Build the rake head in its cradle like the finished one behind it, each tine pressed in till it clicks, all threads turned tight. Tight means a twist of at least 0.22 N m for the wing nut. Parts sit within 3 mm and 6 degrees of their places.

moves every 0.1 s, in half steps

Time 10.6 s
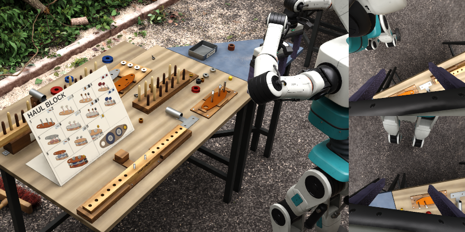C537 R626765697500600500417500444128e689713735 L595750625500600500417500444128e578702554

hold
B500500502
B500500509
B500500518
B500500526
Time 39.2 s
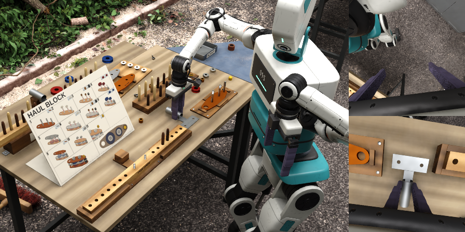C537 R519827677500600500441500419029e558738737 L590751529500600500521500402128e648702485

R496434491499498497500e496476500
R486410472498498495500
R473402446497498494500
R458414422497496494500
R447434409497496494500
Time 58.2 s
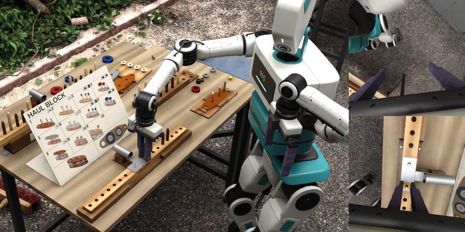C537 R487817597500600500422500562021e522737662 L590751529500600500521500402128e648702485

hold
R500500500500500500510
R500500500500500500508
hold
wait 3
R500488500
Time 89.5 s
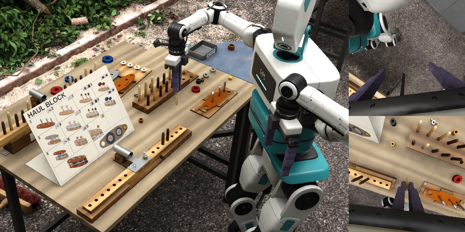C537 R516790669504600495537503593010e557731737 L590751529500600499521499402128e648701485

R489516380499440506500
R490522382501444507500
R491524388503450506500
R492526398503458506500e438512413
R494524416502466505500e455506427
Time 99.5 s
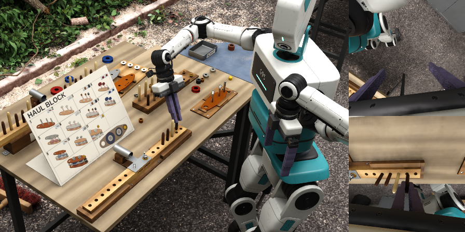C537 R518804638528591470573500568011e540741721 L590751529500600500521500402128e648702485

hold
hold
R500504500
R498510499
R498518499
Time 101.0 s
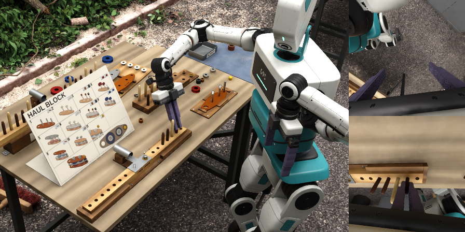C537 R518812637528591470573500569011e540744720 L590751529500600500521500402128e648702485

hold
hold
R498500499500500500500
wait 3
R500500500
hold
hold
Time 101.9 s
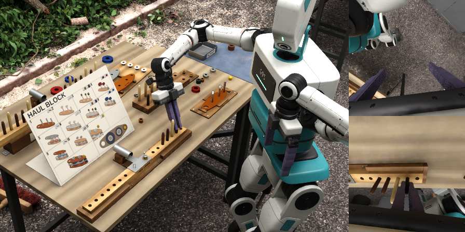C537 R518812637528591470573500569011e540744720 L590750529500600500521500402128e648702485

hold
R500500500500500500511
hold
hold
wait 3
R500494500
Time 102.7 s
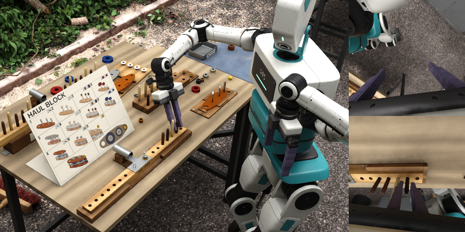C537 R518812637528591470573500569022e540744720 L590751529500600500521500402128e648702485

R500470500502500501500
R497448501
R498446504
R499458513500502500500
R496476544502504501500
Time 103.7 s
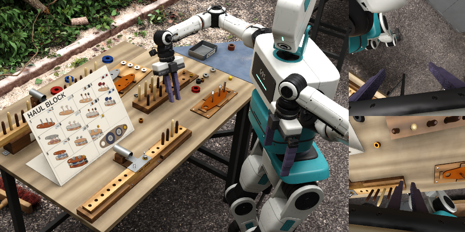C537 R515799672521593471583499556022e557735737 L590751529500600500521500402128e648702485

R488498630510522503500
R488496630509524505500
R487496632509526505500
R487494632510528503500
R488494630510528503500
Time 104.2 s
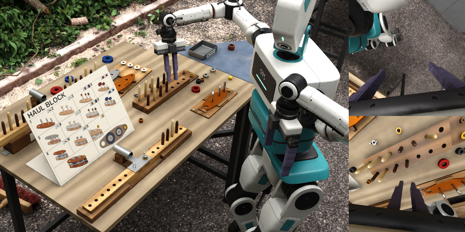C537 R512798709511596474594498534022e575729746 L590751529500600500521500402128e648702485

R489494628510528503500
R490496622509526505500
R490498609509522505500
R493500583505516503500
R494500556504510502500
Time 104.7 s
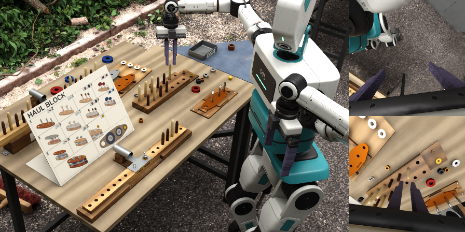C537 R510797737503598478599500514022e583726748 L590751529500600500521500402128e648702485

R496500528
R499500506503502499500
R500500500
hold
R500506500
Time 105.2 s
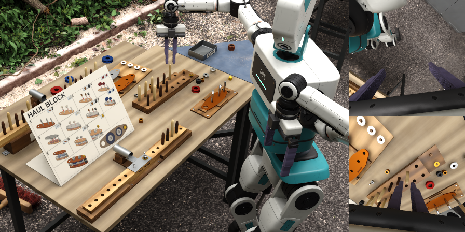C537 R510797740503598479599500513022e582726748 L590751529500600500521500402128e648702485

R499528497
R499548497
R501550498
R500540500
R500522500
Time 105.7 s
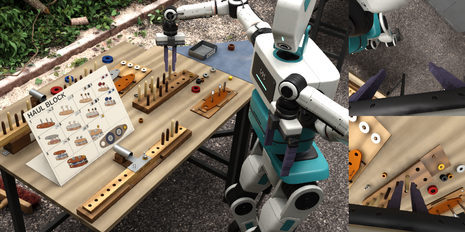C537 R510808739503598479599499513022e581727747 L590751529500600500521500402128e648702485

hold
hold
R501500503500500500478
hold
R500500500
hold
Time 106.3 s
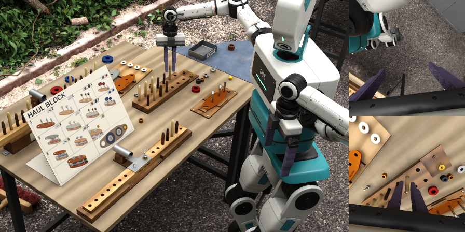C537 R510808739503598479599500513016e581728747 L590751529500600500521500402128e648702485

hold
hold
hold
R500482500
R501456498500498500500
R508444482496490500500
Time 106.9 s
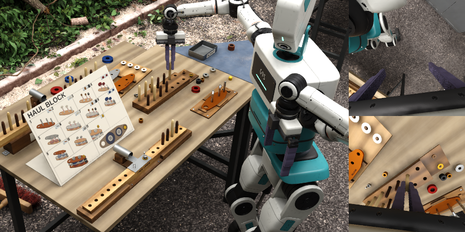C537 R510804739503598479599500513011e582727748 L590751529500600500521500402128e648702485

R519450453489478496500
R527456421482462495500
R532458392477446496500
R530462375475436500500
R522468368473432503500
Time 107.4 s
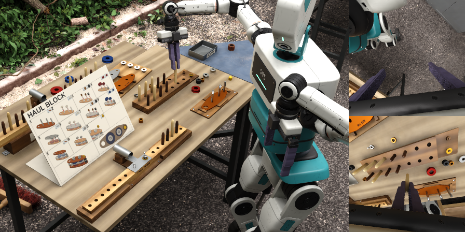C537 R516791715516593468585504552011e580727747 L590751529500600500521500402128e648702485

R513478368477430508500
R508488370484430512500e441514479 Le502500501
R505498370491432516500
R504506372498434517500
R508520374505436516500
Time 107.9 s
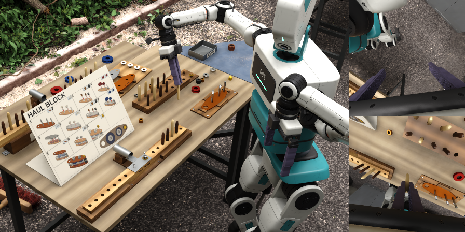C537 R519789679527592472533518593011e562732740 L590751529500600500521500402128e648701485

R509526380511440517500
R512528388516448516500
R514528396518458512500
R514526416518468510500
R510524440514476508500
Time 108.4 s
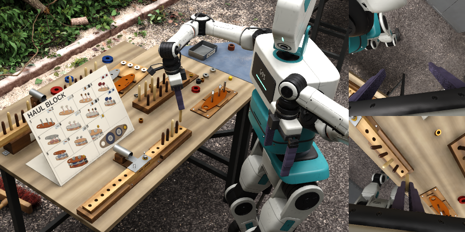C537 R522796649522598500486503599011e537737718 L590751528500600499521499402128e648701485

R508516465507486504500
R503506486
hold
hold
hold
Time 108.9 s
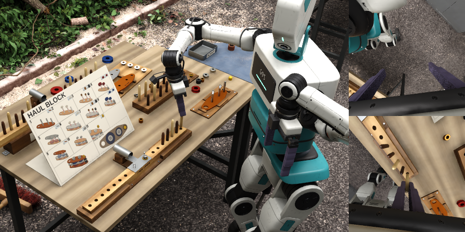C537 R522798645520598504480500598011e533738712 L590751529500600500521500402128e648701485

R500502500
R500508500
R498516499
R499522497
R501528498e502506501
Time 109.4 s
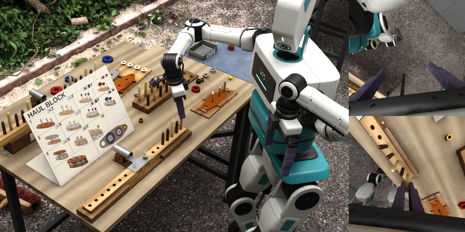C537 R522802644521598504480500598011e534739712 L590751529500600500521500402128e648701485

R500530500e502504501
R500530500
R500528500
R500528500
hold
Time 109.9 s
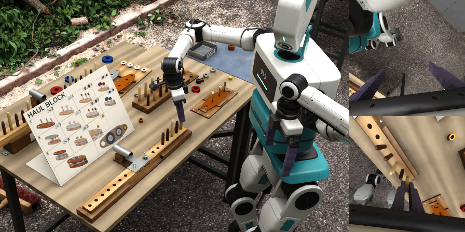C537 R522806644520598505480500598011e534740712 L590751529500600500521500402128e648701485

R500518500
R502510501
hold
R500508500
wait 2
R500500500
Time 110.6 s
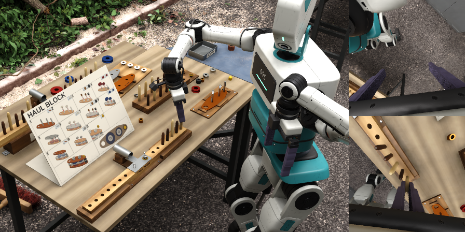C537 R522806644520598504480500598011e534740712 L590751529500600500521500402128e648701485

hold
hold
hold
R498500499500500500511
hold
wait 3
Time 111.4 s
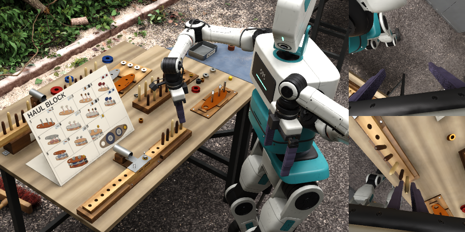C537 R522806644520598504480500598022e534740712 L590751529500600500521500402128e648701485

hold
R502490501
R502464501
R501444503
R503448506
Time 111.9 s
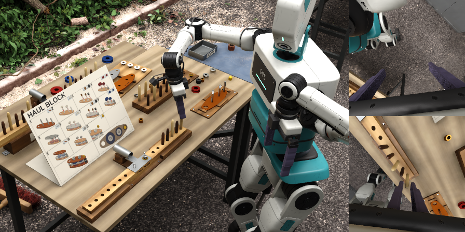C537 R522799645520598504480500598022e534738713 L590751529500600500521500402128e648701485

R505462523
R508480557
R511494588501500503500
R516502612
R516504625501500503500
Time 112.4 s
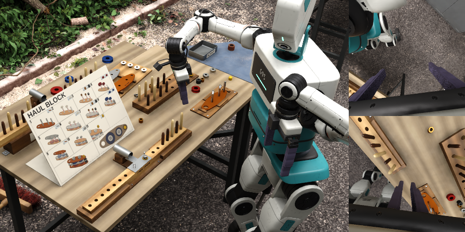C537 R525794663518598504480500598022e545734728 L590751529500600500521500402128e648702485

R515508630501498503500
R515512630500498504500
R514516629500500504500
R512520628499500506500
R512524628499498506500
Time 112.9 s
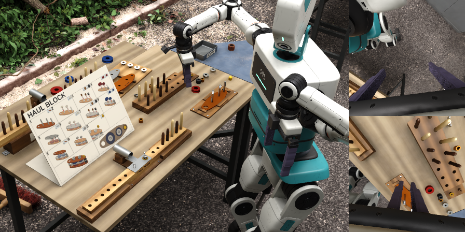C537 R529797699514599503479500598022e577728746 L590751529500600500521500402128e648702485

R511528625501498507500
R509534624500498509500e586480513
R510538622498498508500e579484507
R510542622497498510500e565484502
R511548616500498509500e548488499
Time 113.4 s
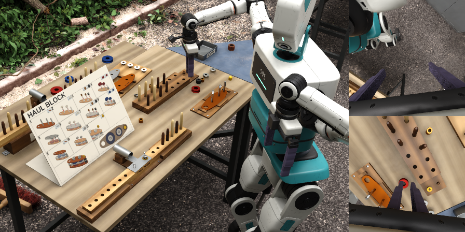C537 R533807734506600501478501597022e600722749 L590751529500600500521500402128e648702485

R510548606500498509500
R510544590501498507500
R511536568499498506500
R506524542
R503510520501500503500
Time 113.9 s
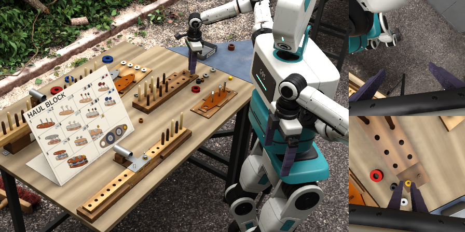C537 R536818756500600499476501597022e605721749 L590750529500600500521500402128e648702485

hold
R500500500
hold
R498500499500500500507
hold
hold
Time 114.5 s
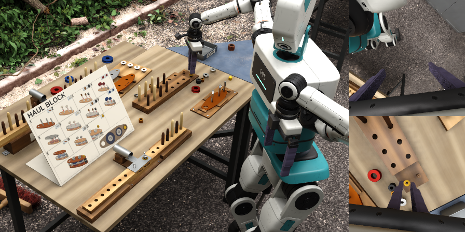C537 R536818756500600500476500597022e605721749 L590751529500600500521500402128e648701485

hold
hold
hold
R500510500
R500532500
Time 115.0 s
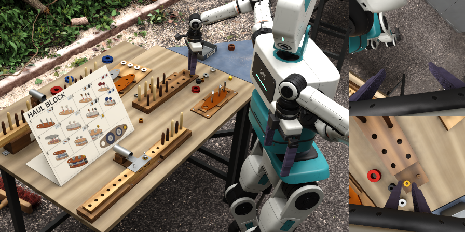C537 R536820756500600500476500597029e605721749 L590751529500600500521500402128e648701485

R500542500
R500526500
hold
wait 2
R500500500500500500471
hold
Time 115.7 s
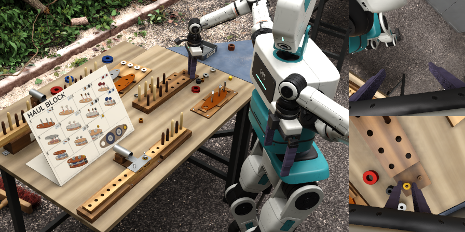C537 R536825756500600500476500597029e602722749 L590751529500600500521500402128e648701485

hold
hold
hold
hold
R500492500
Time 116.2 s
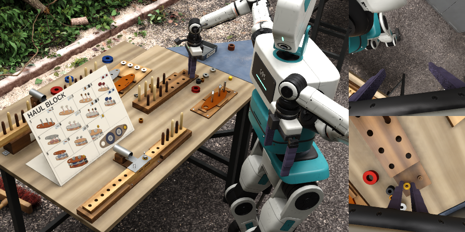C537 R536825756500600500476500597021e602722749 L590751529500600500521500402128e648701485

R499474497
R498460487e519498499
R498458467e519502499
R493454446
R489444428501500498500
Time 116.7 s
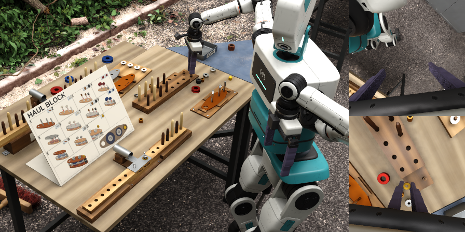C537 R535813747499600500476500597021e606721749 L590751529500600500521500402128e648701485

R488434414
R487430411
R487432415
R490440423
R490450435
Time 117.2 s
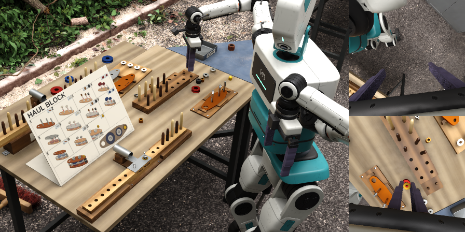C537 R531795724500600501476499597021e603721749 L590751529500600499521499402128e648701485

R491460450
R495474468
R499490486
hold
hold
hold
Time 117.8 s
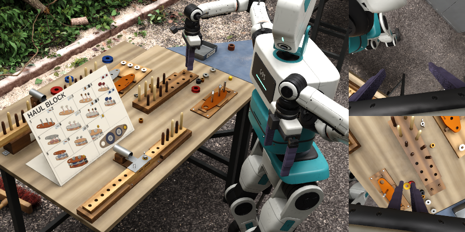C537 R530790718500600500476500597021e599722749 L590751529500600500521500402128e648701485

R500500500 B507500508
B520500525
B533501542
R493502496 L495502497 B542502552
B543502553
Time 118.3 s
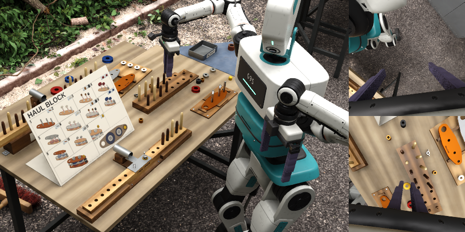C537 R502790701500600500463500593021e571722742 L587750521500600499533500406128e651702486

B536502545
B522501529
hold
R506498506
hold
